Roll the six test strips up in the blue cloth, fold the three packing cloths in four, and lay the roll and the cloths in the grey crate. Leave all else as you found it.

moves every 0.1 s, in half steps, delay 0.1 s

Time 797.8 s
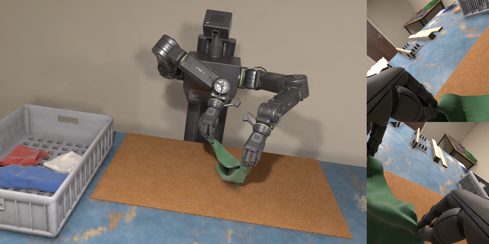C524 R541657577505600493455496411000t512533605i519543606m502540606r489538602l477539592e487590638 L573660542488599494541510591000t511467604i517457606m503457606r489462603l477460592e629612628

R456438479484466508500e434488517 L496430527486498502500
R454438475484464508500e435490520 L492432529486498502500
R452440474484464506500e438492522 L490432527486498502500
R452442471485464504500e438496522 L488434528487498501500
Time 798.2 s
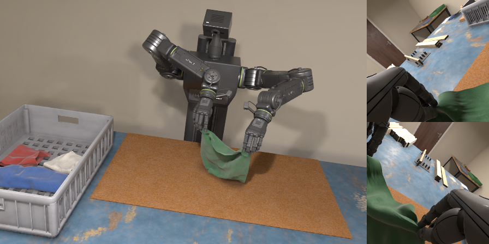C524 R534647573502599484475485404000t512533605i519542606m502540606r489538602l477539592e476587642 L572648545487598486540518590000t511467604i517457606m503457606r489462603l477460592e634605632

R452442468485466504500 L488434528487498501500
R451442465485466504500 L485436528487498501500
R453442466485466504500 L486438527487496501500
R454446468485468504500 L487442525489496502500e500470517
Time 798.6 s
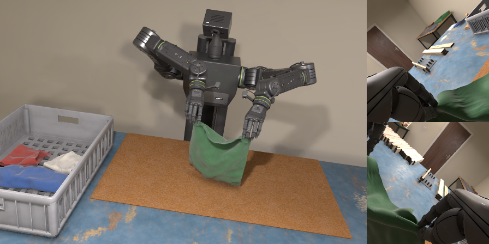C524 R526637567503597477496477403000t512533605i519542606m502540606r489538602l477539592e466586646 L570637549487597478538526589000t511467604i517457606m503457606r489462603l477460592e636600636

R459450471486470502500 L488448524490498500500
R464458475489474502500 L491456520492498501500
R471464479490478503500 L491464516493500500500
R479474485492484501500 L494472513
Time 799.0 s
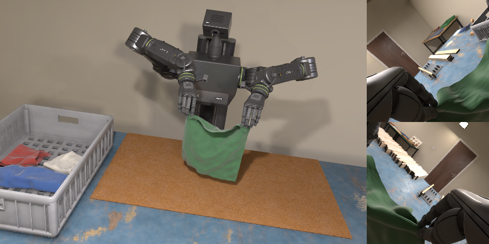C524 R519628561506595470514469406000t512533605i519542606m502540606r489538602l477539592e458588649 L568628553487595471537532588000t511467604i517457606m503457606r489462603l477460592e637595639

R485480490494490501500 L496478509497500500500
R491490496 L497486508
R496494499
R499498502498498499500
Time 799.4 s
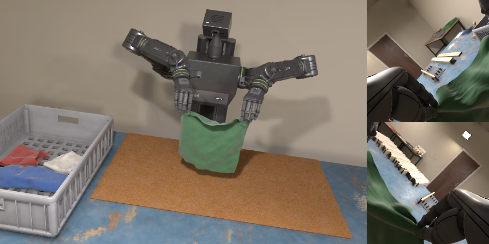C524 R516624558507594467521466408000t512533605i519542606m502540606r489538602l477539592e455590649 L567624554486594469536534587000t511467604i517457606m503457606r489462603l477460592e637594640

hold
L500500503498500499500
hold
hold
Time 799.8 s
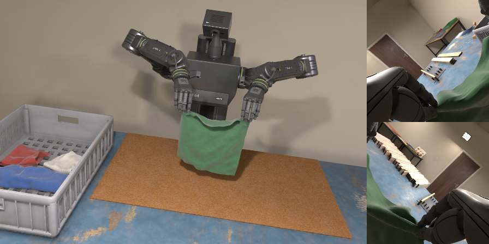C524 R516624558508594467522466409000t512533605i519542606m502540606r489538602l477539592e455590649 L567624554487594469536534587000t511467604i517457606m503457606r489462603l477460592e637594640

hold
hold
hold
L499498502
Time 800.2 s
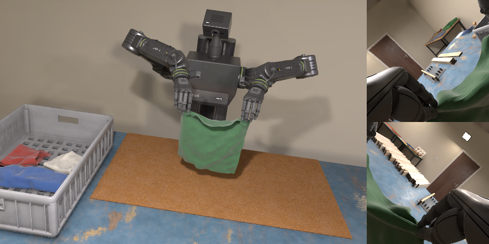C524 R516624558508594467522466409000t512533605i519542606m502540606r489538602l477539592e455590649 L568624554487594469536534587000t511467604i517457606m503457606r489462603l477460592e637594640

hold
hold
hold
hold
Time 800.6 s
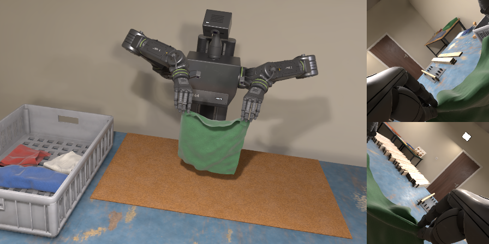C524 R516624558508594467522466409000t512533605i519542606m502540606r489538602l477539592e455590649 L567624554487594469536534587000t511467604i517457606m503457606r489462603l477460592e637594640

hold
hold
hold
hold
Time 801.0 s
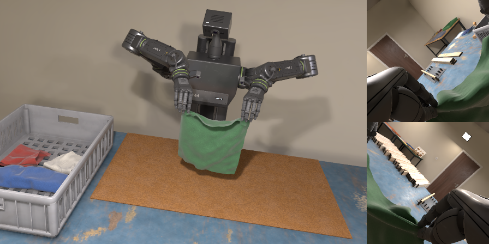C524 R516624558508594467522466409000t512533605i519542606m502540606r489538602l477539592e455590649 L567624554487594469536534587000t511467604i517457606m503457606r489462603l477460592e637594640

hold
hold
hold
hold
hold
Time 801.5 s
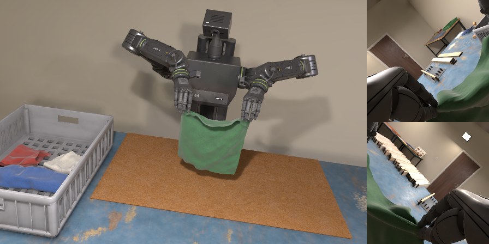C524 R516624558508594467522466409000t512533605i519542606m502540606r489538602l477539592e455590649 L567624554487594469536534587000t511467604i517457606m503457606r489462603l477460592e637594640

hold
hold
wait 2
R497492500502500501500 L503494500
R494486498503500502500 L505486496503500500500
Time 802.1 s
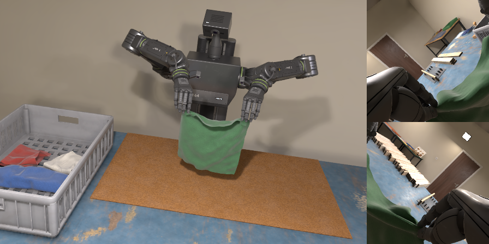C524 R516624558508594467522466409000t512533605i519542606m502540606r489538602l477539592e455590649 L568624554487594469536534587000t511467604i517457606m503457606r489462603l477460592e637594640

R491480496504500501500e511492498 L507480493504500498500
R491478496504500501500 L507478493506500499500
R489476495504500501500 L507478493504500498500
R491478496504500501500 L506478495504500498500
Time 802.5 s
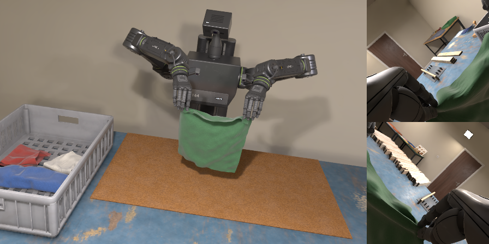C524 R514621557507595469522468408000t512533605i519542606m502540606r489538602l477539592e456589650 L569621553487595471537532588000t511467604i517457606m503457606r489462603l477460592e636593640

R492480494504500501500 L506480495504500498500
R493484495 L505484496
R496490499502500501500 L504490498
hold
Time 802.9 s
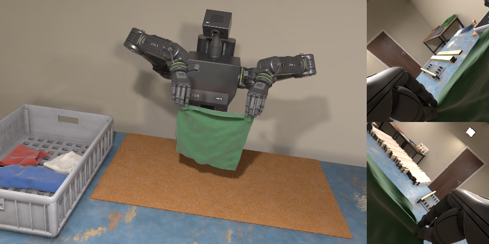C524 R513618556507596471522471407000t512533605i519542606m502540606r489538602l477539592e457589649 L570618552488596473537529588000t511467604i517457606m503457606r489462603l477460592e635593639

R498498503
hold
hold
hold
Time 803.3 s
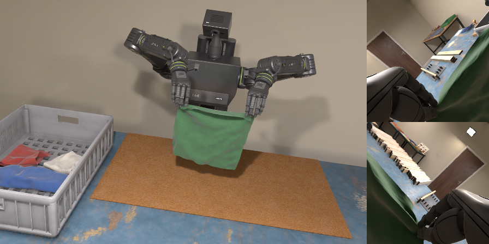C524 R513618556507596472523471407000t512533605i519542606m502540606r489538602l477539592e457589649 L570618551488596473537529588000t511467604i517457606m503457606r489462603l477460592e635593639

hold
hold
hold
hold
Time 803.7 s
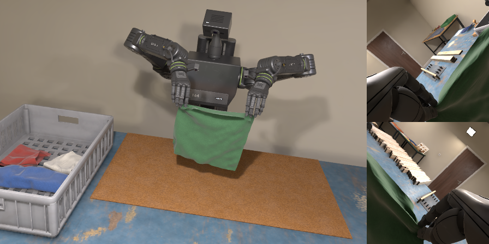C524 R513618556507596472522471407000t512533605i519542606m502540606r489538602l477539592e457589649 L570618551488596473537529588000t511467604i517457606m503457606r489462603l477460592e635593639

hold
hold
hold
hold
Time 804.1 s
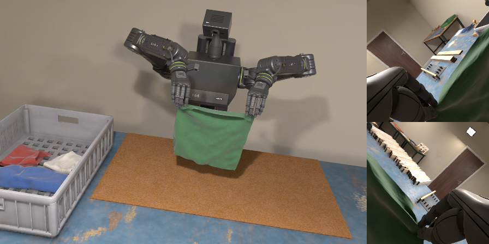C524 R513618556507596472522471407000t512533605i519542606m502540606r489538602l477539592e457589649 L570618551488596473537529588000t511467604i517457606m503457606r489462603l477460592e635593639

hold
hold
hold
hold
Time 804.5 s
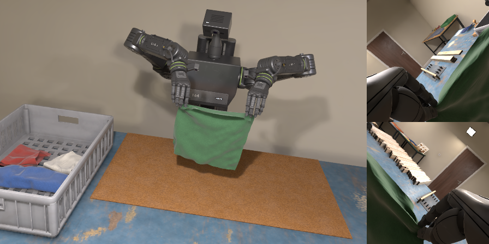C524 R513618556507596472522471407000t512533605i519542606m502540606r489538602l477539592e457589649 L570618551488596473537529588000t511467604i517457606m503457606r489462603l477460592e635593639

hold
hold
hold
R500510507 L500510507
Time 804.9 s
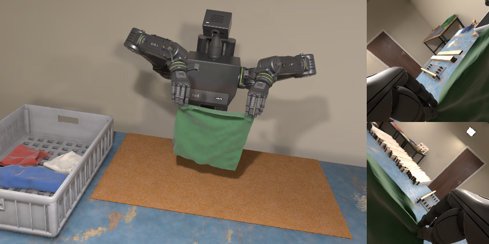C524 R513618556507596472522471407000t512533605i519542606m502540606r489538602l477539592e457589649 L570618551488596473537529588000t511467604i517457606m503457606r489462603l477460592e635593639

R500524510500498500500 L499522512500502500500
R500540517500496500500 L500540517
R501552523 L501552523501504498500e518512506
R501556533500496500500 L501556533501504498500e521512508
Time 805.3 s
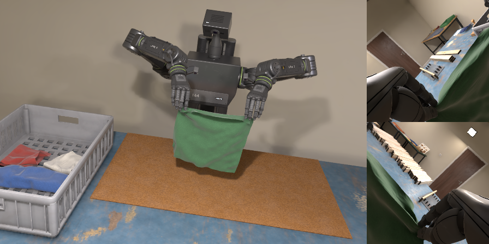C524 R513622558507596472524471407000t512533605i519542606m502540606r489538602l477539592e456590649 L570622553488596473538529588000t511467604i517457606m503457606r489462603l477460592e636594639

R501554540502496501500 L503554541503504500500e525510513
R503548548 L503548548
R502542553504498501500 L503544551504502498500
R505540555506500502500e482500514 L503542554
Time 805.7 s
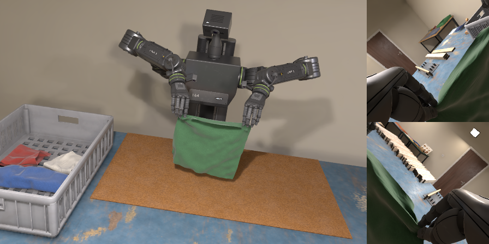C524 R514632564507596472526471408000t512533605i519542606m502540606r489538602l477539592e451591651 L570632560488596474539529587000t511467604i517457606m503457606r489462603l477460592e641596642

R504540557507500500500e485498514 L504540557505502496500
R504540557506500502500 L504538557507500497500
R504538557506500502500 L504538557507500497500
R502538556508500503500 L502538556507500497500
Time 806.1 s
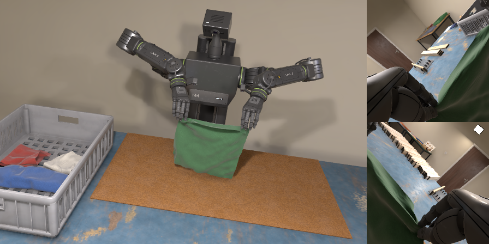C524 R514639573507597475526474407000t512533605i519542606m502540606r489538602l477539592e448591654 L571639569489597477540525588000t511467604i517457606m503457606r489462603l477460592e645598645

R502540556509500501500 L502540556508500496500
R503540554509500501500 L502540556508500496500
R505540555509500501500 L504540557508500496500e514506512
R505540555508498503500 L504540557510500497500
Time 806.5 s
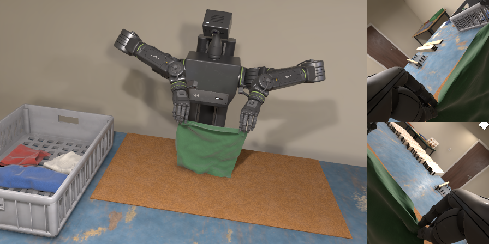C524 R515646583506598480526479406000t512533605i519543606m502540606r489538602l477539592e445592656 L572646578492598481540521589000t511467604i517457606m503457606r489462603l477460592e649600647

R504540557509498504500e495502504 L503540554510502497500
R502542556510500503500e496502502 L503540554510500497500
R503542554510500503500 L503542554511500495500
R505542552510500503500 L503542554511500495500
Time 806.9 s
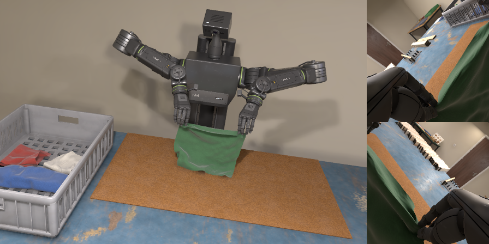C524 R516653592504599485526484405000t512533605i519543606m502540606r489538602l477539592e444593656 L573653588493599486541516590000t511467604i517457606m503457606r489462603l477460592e652601649

R505542552510500503500 L502542553511500495500
R503542554512500504500 L503540551509500494500
R503542551512500504500 L503540551509500494500
R502538546509500504500 L504536547508502496500
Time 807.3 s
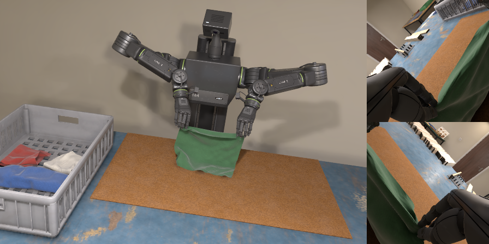C524 R517661601502600491526491404000t512533605i519543606m502540606r489538602l477539592e443595656 L573660597496600491541509591000t511467604i517457606m503457606r489462603l477460592e653604650

R503532541508500503500 L503532541510500497500
R501524533506500502500e503502495 L501524533
R502516526 L501518523504500498500
R500508514503500500500 L500510514
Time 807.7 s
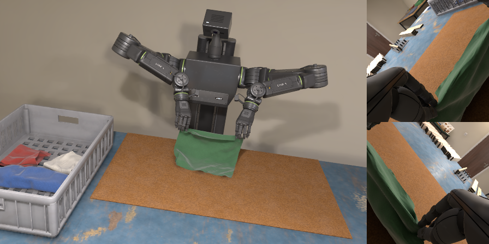C524 R517666608501600495526495404000t512533605i519543606m502540606r489538602l477539592e443596655 L574666603498600496541505591000t511467604i517457606m503457606r489462603l477460592e655606650

R500504507
hold
hold
hold
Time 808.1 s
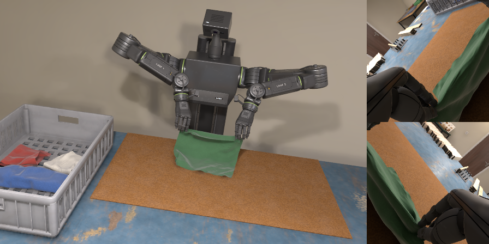C524 R517667609501600496526496404000t512533605i519543606m502540606r489538602l477539592e443596655 L574667604498600496541504591000t511467604i517457606m503457606r489462603l477460592e655606650

R500486500 L500486500
R498474499 L498474499
R498456496497500500500 L501456496497500500500
R499444494496500499500 L499444494496500502500
R499436492494500498500e497474525 L500436493496500502500
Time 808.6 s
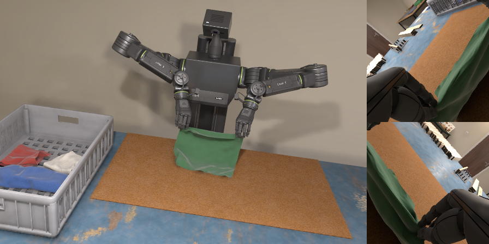C524 R517664608501600496526496404000t512533605i519543606m502540606r489538602l477539592e443594656 L574664604498600496541504591000t511467604i517457606m503457606r489462603l477460592e655605651

R499434492494500498500e497474525 L499434492496500502500
R499434492494500498500e497474525 L499434492496500502500
R499434492e497478522 L499432492494500501500
R499432492496500499500e499478522 L500432493493500503500
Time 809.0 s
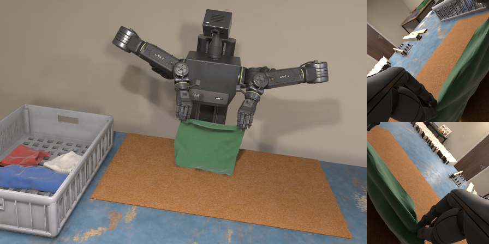C524 R517653606502600493526492404000t512533605i519543606m502540606r489538602l477539592e442590660 L574653602497600494541507591000t511467604i517457606m503457606r489462603l477460592e655602654

R497432493494500498500 L500432493
R499434494 L500434493495500504500
R499434494494500498500 L499434494496500502500
R499434494494500498500 L499434494494500501500
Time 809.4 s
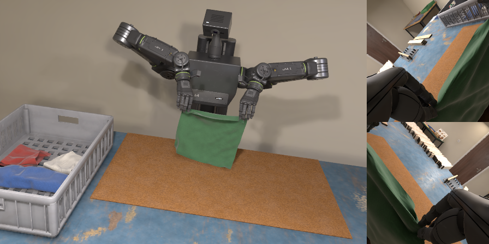C524 R517641605503599490526489404000t512533605i519543606m502540606r489538602l477539592e442587664 L574641600495599491541510591000t511467604i517457606m503457606r489462603l477460592e655599656

R499432494494500498500 L499434494494500501500
R498434496494500498500e502482518 L499434494493500503500e495478511
R498434496494500498500 L501436496
R498442496 L500440497493500503500
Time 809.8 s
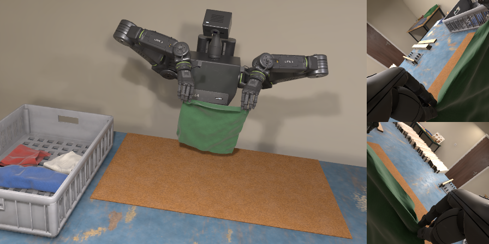C524 R517630603504599487526486404000t512533605i519543606m502540606r489538602l477539592e442584667 L574630599494599488541514590000t511467604i517457606m503457606r489462603l477460592e654596657

R500450497496500499500 L500448497
R500462497 L500462497
R500472500 L501472498497500500500
R499484502497500500500
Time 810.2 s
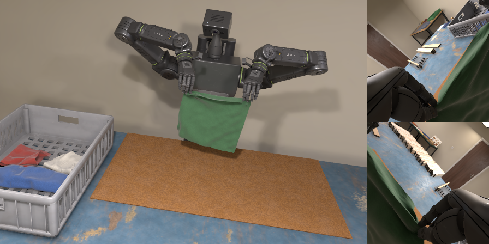C524 R517621602504599484526484405000t512533605i519543606m502540606r489538602l477539592e442582669 L573621598493599485541517590000t511467604i517457606m503457606r489462603l477460592e653593659

hold
hold
R499498502 L499498502
hold
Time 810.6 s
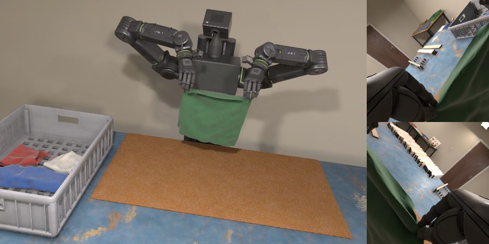C524 R517619602504598483526483405000t512533605i519543606m502540606r489538602l477539592e442582669 L574619598493598484541517590000t511467604i517457606m503457606r489462603l477460592e653593659

hold
hold
hold
hold
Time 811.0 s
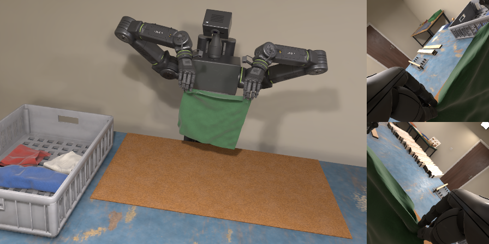C524 R517619602504598483526483405000t512533605i519543606m502540606r489538602l477539592e442582669 L573619597493598484541517590000t511467604i517457606m503457606r489462603l477460592e653592659

hold
hold
hold
hold
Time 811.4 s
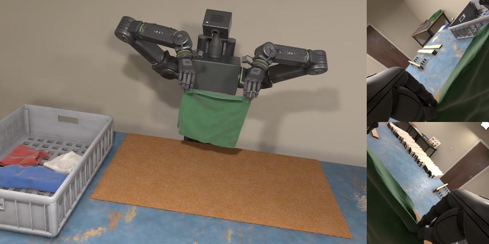C524 R517619602504598483526483405000t512533605i519543606m502540606r489538602l477539592e442582669 L573619597493598484541517590000t511467604i517457606m503457606r489462603l477460592e653592659

hold
hold
hold
hold
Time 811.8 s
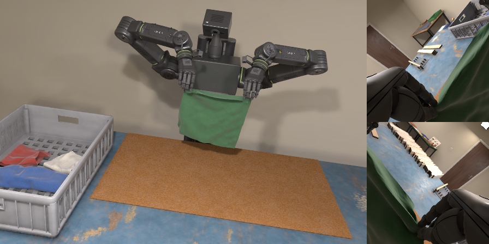C524 R517619602504598483526483405000t512533605i519543606m502540606r489538602l477539592e442582669 L573619597493598484541517590000t511467604i517457606m503457606r489462603l477460592e653592659

hold
hold
hold
hold
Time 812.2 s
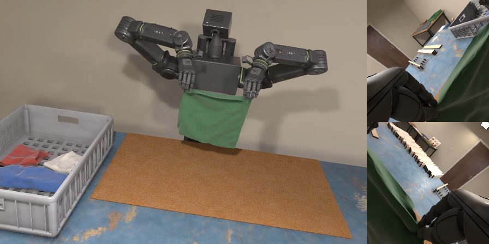C524 R517619602504598483526483405000t512533605i519543606m502540606r489538602l477539592e442582669 L573619597493598484541517590000t511467604i517457606m503457606r489462603l477460592e653592659

R499510502 L499510502
R498524499503500500500 L498524499503500500500
R498540496 L498540496
R499550492504500501500e502510484 L499550492506500499500
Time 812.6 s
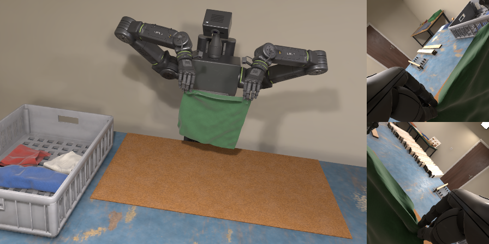C524 R517621602504599483526483405000t512533605i519543606m502540606r489538602l477539592e442582669 L573620597493598484541517590000t511467604i517457606m503457606r489462603l477460592e653593658

R498556486504500501500e506510482 L499554487504500498500
R499554480506500502500 L499554480505502496500
R498550472 L498550472504500498500e488506479
R498546464503500502500 L498546464504500498500
